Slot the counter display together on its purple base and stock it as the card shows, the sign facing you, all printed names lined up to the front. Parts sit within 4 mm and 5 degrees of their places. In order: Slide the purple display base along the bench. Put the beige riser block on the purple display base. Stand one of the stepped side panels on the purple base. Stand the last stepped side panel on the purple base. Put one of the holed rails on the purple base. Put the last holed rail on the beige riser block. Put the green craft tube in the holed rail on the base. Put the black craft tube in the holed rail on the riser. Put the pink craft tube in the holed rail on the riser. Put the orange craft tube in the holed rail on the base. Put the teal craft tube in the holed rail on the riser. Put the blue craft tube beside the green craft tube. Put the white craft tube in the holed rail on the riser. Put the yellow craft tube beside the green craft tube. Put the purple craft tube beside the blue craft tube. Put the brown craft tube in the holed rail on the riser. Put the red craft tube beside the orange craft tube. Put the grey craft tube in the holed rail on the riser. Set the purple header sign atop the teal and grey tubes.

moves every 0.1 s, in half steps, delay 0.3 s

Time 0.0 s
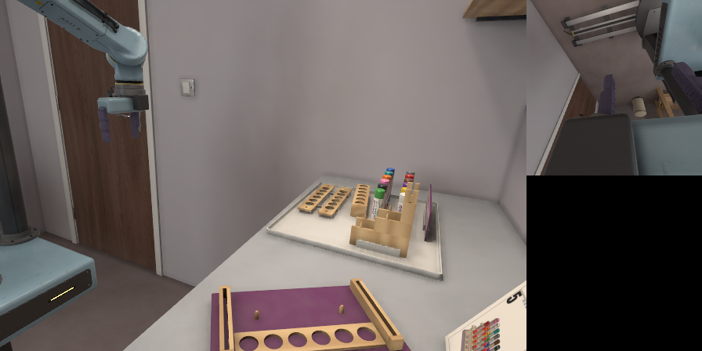C517 R423535442499600499456499410072e377453383

hold
R500496500
R500482500e500482500
R500466500e500464500
R500454500e500456500
R500448500e498456498
R500450500e498456498
R500456500e500458500
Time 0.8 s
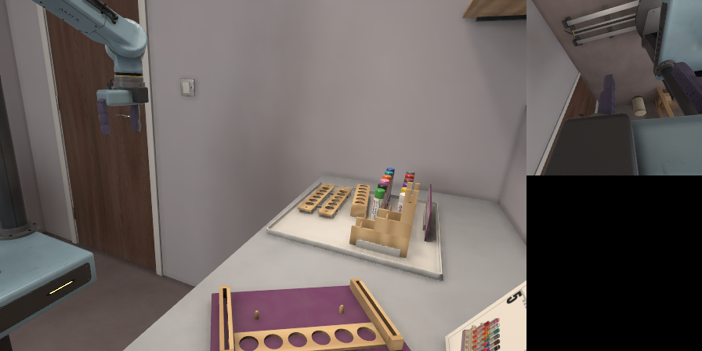C517 R424530442499600499456499410072e377449382

R500462500e500460500
R500464500e500460500
R500470500e502460504
R500486500e504474504
hold
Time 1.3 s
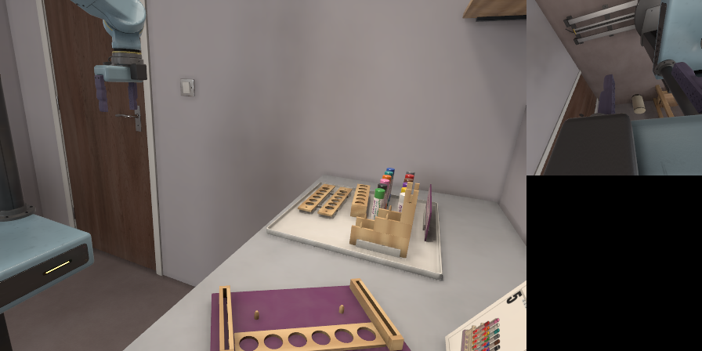C517 R424517442499600499456499410072e377437382

hold
hold
hold
hold
B500503500
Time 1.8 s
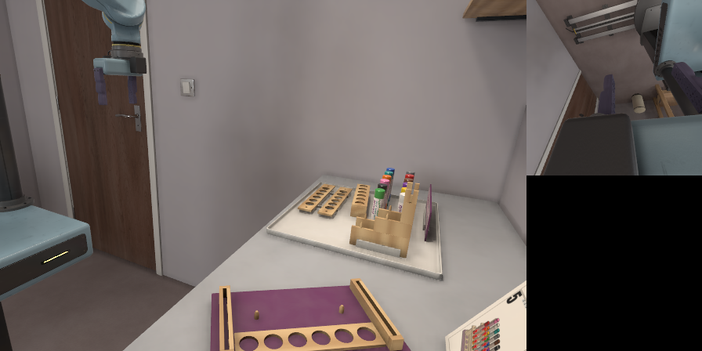C517 R424514442499600499456499410072e377432383

B500510500
B500518500
B500526500
B500533500
B500540500
B500546501
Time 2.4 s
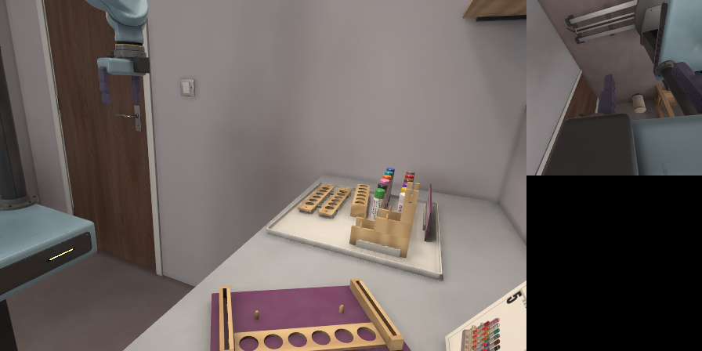C517 R425514445499600499456499410072e379432386

B500552501
B500557500
B500561500
B500564501
B500566501
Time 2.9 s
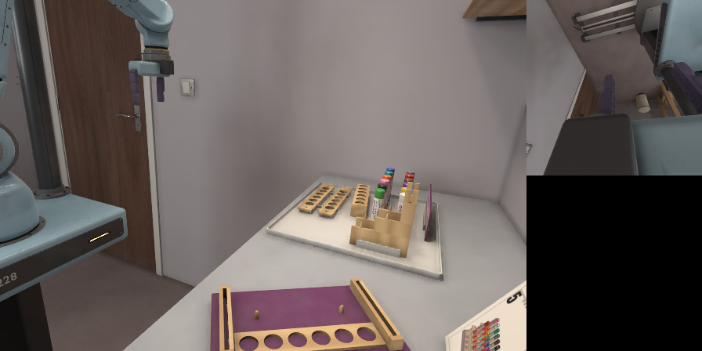C517 R435514466499600499456499410072e389432407

B501566500
B501566500
B500566500
B500564501
B500563501
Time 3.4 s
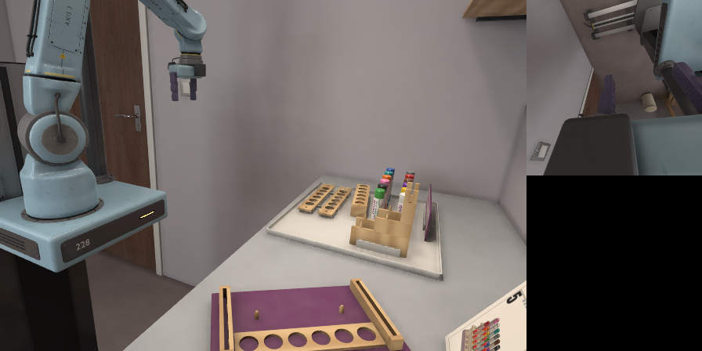C517 R451514498499600499456499410072e405432439

B500559500
B500554500
B500549500
B501544500
B501537501
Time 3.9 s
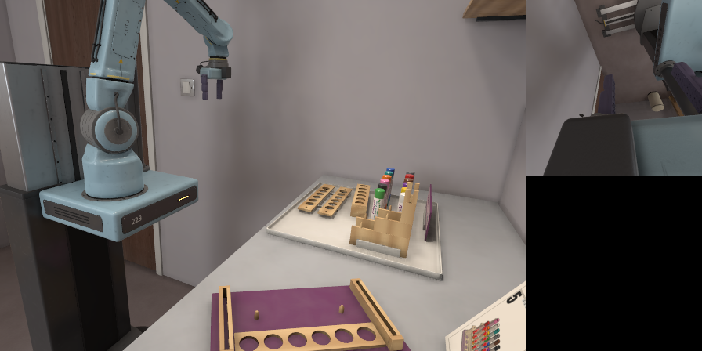C517 R466514531499600499457499410072e420432471

B500531501
B500523500
B500515500
B500507500
hold
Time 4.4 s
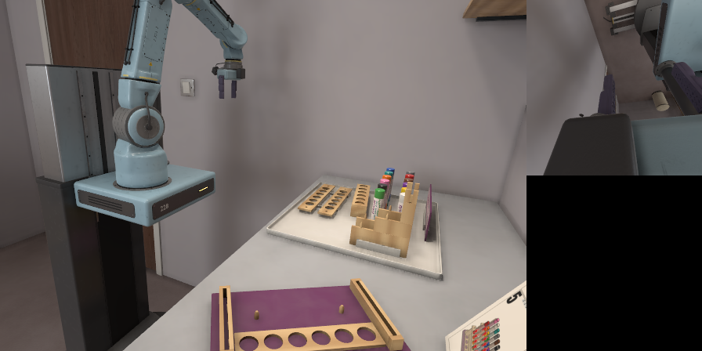C517 R476514551499600499457499410072e430432492

hold
hold
R500500502
hold
hold
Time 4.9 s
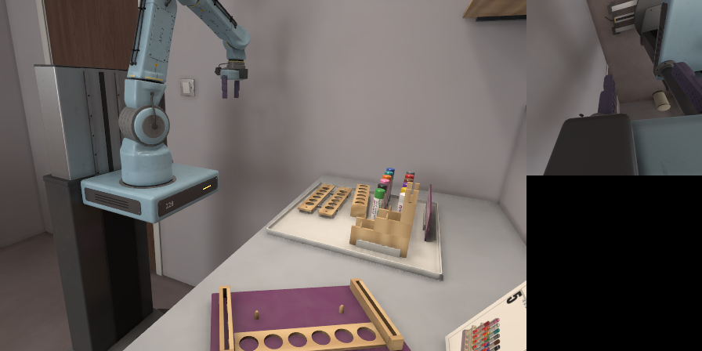C517 R478514554499600499457499410072e432432495

R505506484500502500496
R509512461500506500500
R513518439500508500500
R518526422500510500500
R521530410500512500500
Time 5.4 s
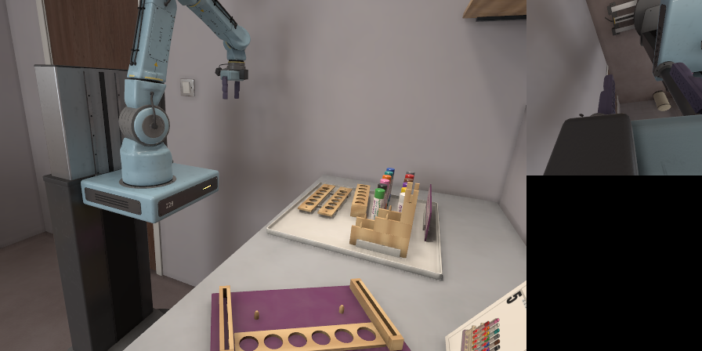C517 R478515552499600499456499410068e431431495

R525532402500512500500
R523530402500512500500
R523532404498514500500
R525532402498514500500
R525532402500514498500
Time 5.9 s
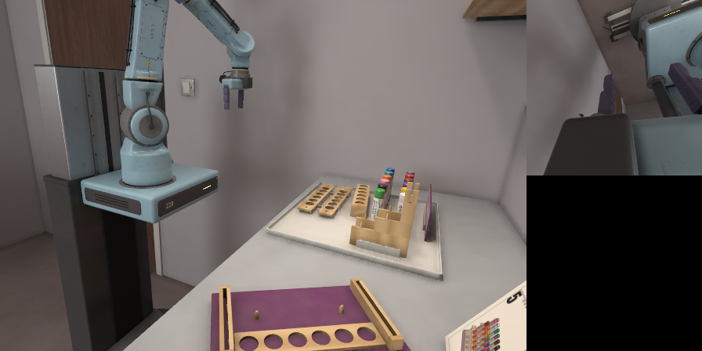C517 R484523529499600500447499415068e428430487

R522532400500514498500
R522532400498514500500
R525532402498512500500
R524532400498512500500
R524532400500514500500
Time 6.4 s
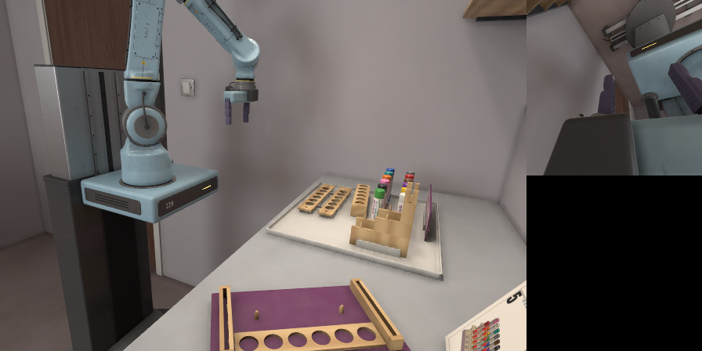C517 R489532501500600500436500423068e428430483

R524532400500514500500
R523532402498514500500
R523532402498514500500
R524532400498512500500
R524532400498512498500
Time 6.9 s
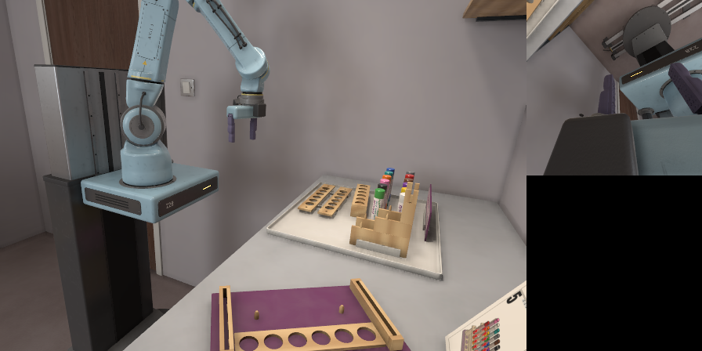C517 R496541474499600500427500432068e438431481

R523532402500514498500
R522532400500514500500
R524532398500514500500
R523532402498514500500
R523532402498514500500e557536454
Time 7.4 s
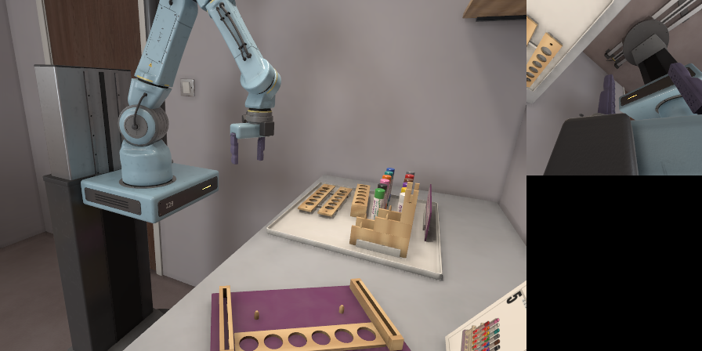C517 R502550447500600500419500441068e454436474

R525532402500512500500e554540450
R522532400500512498500
R522532400500514498500
R522532400500514500500
R525532402500514500500
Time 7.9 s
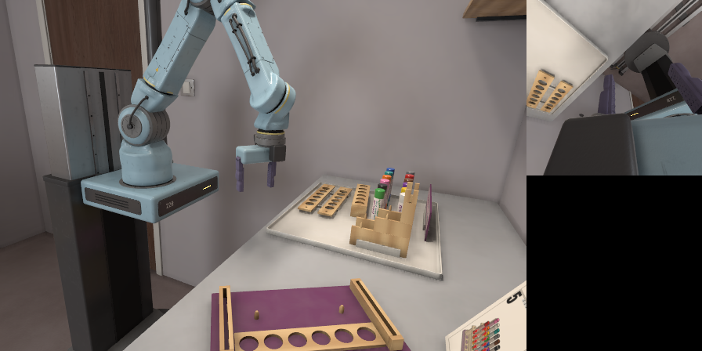C517 R508559419499600500412499452068e470446461

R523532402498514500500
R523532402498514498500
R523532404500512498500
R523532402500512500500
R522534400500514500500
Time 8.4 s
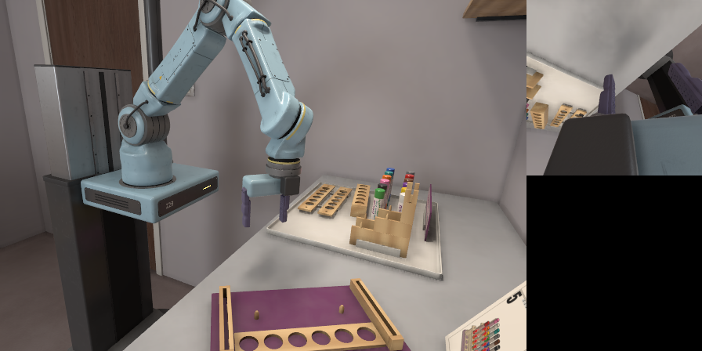C517 R515568391499600500407499464068e481460443

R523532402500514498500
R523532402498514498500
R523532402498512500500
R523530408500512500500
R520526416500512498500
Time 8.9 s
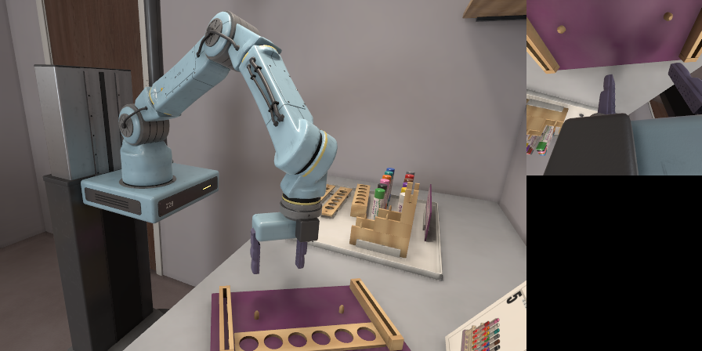C517 R521577364500600500403500476068e486479425

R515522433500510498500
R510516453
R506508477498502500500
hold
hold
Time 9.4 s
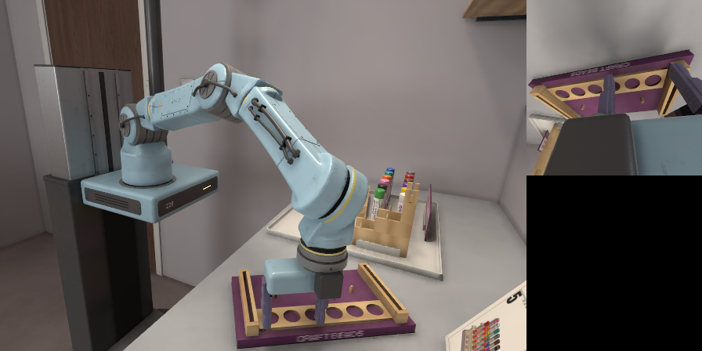C517 R526584342500600501401500486068e486505409

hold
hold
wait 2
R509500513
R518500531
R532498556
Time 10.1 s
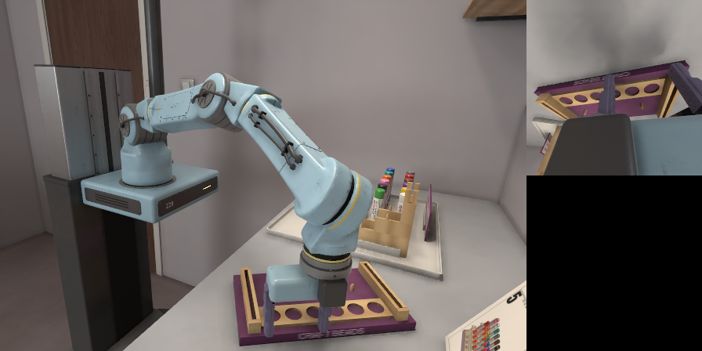C517 R526585340499600500401499486068e486509407

R541498569
R535500562500498500500
R521500539
R509500517
R504500506
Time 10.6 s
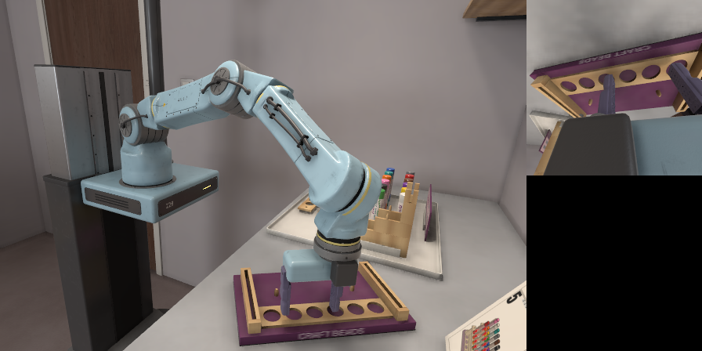C517 R534584353500600500401500486068e491503414

hold
hold
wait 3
R500508500502500500500
R500518500
R500522498
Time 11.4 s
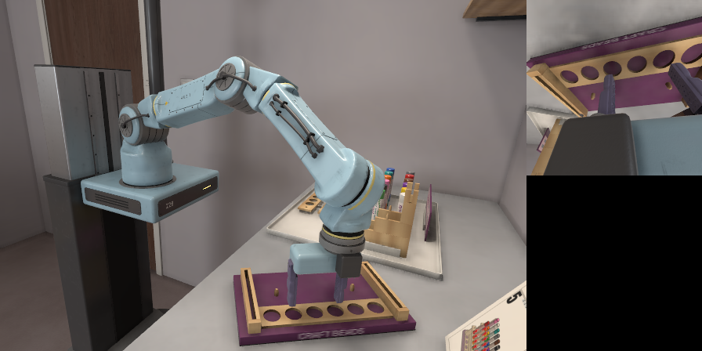C517 R536585356500600500401500485068e493501418

R500520500
R500518500
R500514500502502500500
R496506498500514500500
R492502497498530500500
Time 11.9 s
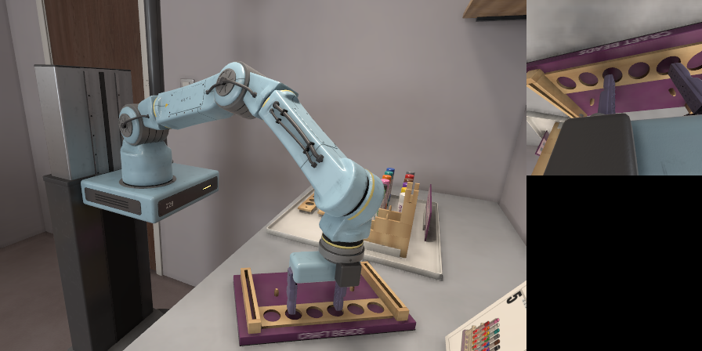C517 R536589356500600500401500485068e493504417

R488500499498536498500
R484500499500536498500
R478502506502538500500
R476502504502542500500
R472502506502546500500
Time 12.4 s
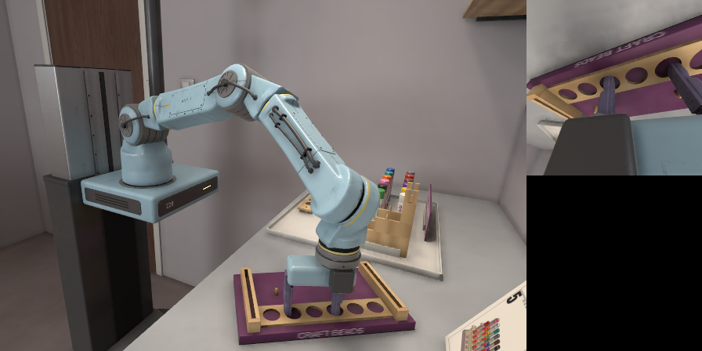C517 R534590355500600499400500503066e493504417

R470502506502550500500
R470502506502550502500
R473502508502546502500
R471502508502544502500
R473502510502544502500
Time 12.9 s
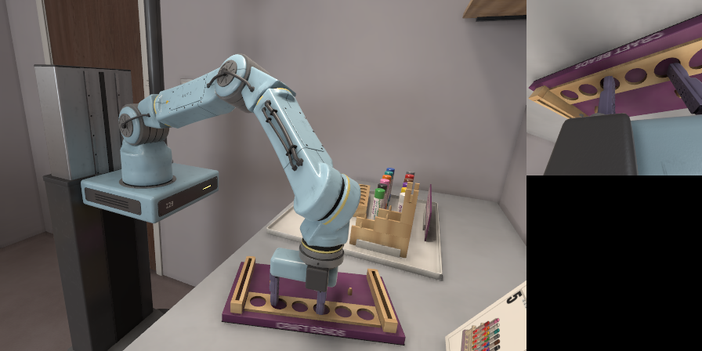C517 R527590356501600500406501533066e493500419

R473502512502544502500e511494519
R473504514502544502500
R473504514502542502500
R475504514502542500500
R473504516502544500500
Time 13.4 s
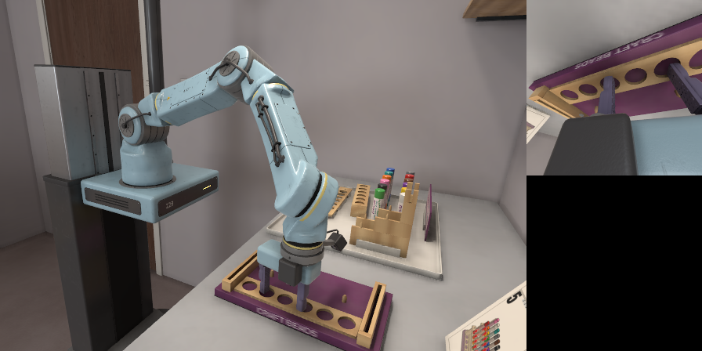C517 R520590358501600499424501565066e494496423

R475504518502544502500
R477504520502544502500
R477504518502542500500
R475504520502544500500
R478504522502544500500
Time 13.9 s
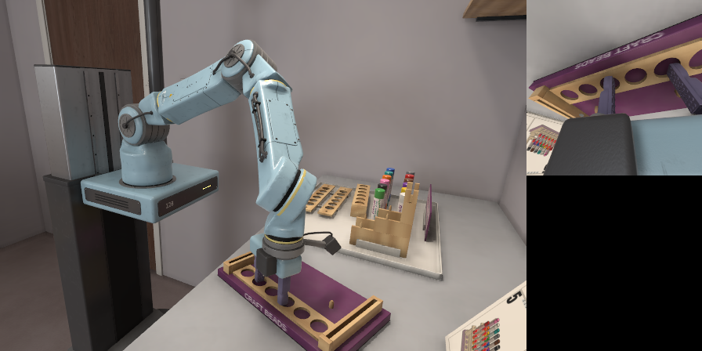C517 R513590362500600499451501587066e496492428

R480504524504544500500
R482504523504544500500
R480504524504542500500
R482504525504542500500
R482504525504544500500
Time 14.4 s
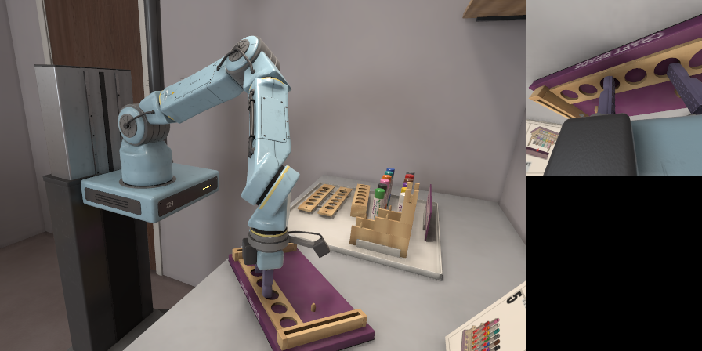C517 R507590367500600499484501599066e498490433

R484504527504544500500
R486504527504544500500
R488504527504542500500
R492506523504542500500
R496506520504544498500
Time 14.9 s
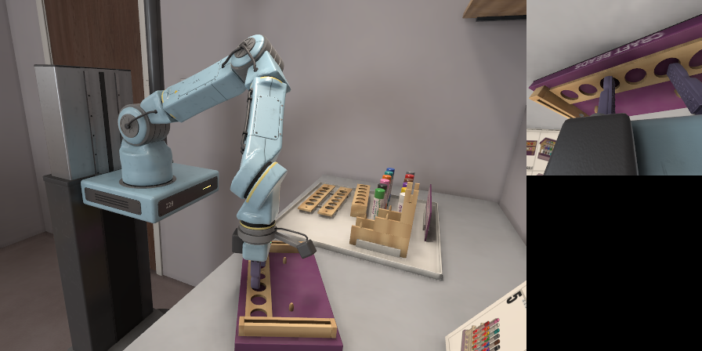C517 R502590374500600499519501598066e500488438

R502506520504544498500
R502506520504538498500
R507506512504512498500
R508506501504486500500
R508504499502484500500
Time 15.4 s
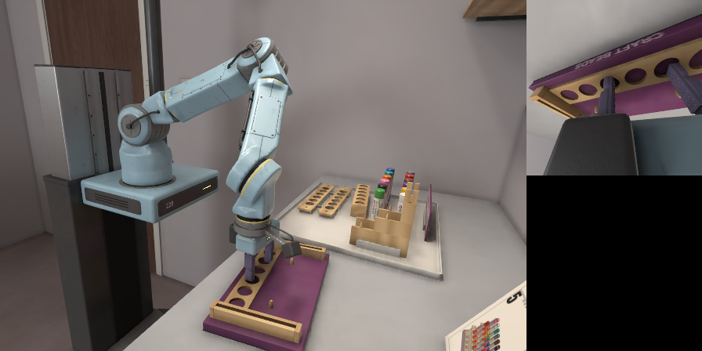C517 R500590379499600499551502586066e503489445

hold
hold
hold
hold
hold
